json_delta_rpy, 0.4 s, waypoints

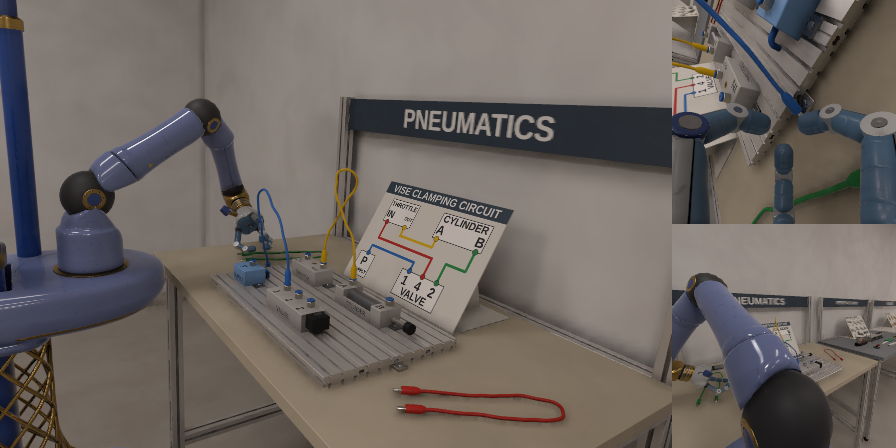R 498 12 63, 1 -86 -51, 2 51 -86, 27, tips 0 -22 133, 19 11 133, -19 11 133. Base. Camera -78 -1221 461, 54 81 -23, 84 -55 6

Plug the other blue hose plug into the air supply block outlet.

{"arm": {"position": {"x": -0.5, "y": -0.6, "z": -7.4}, "rotation": {"roll": -0.9, "pitch": 1.0, "yaw": 0.2}, "index": {"index_x": 0.0, "index_y": -0.1, "index_z": 0.1}, "middle": {"middle_x": 0.1, "middle_y": -0.1, "middle_z": 0.1}}}
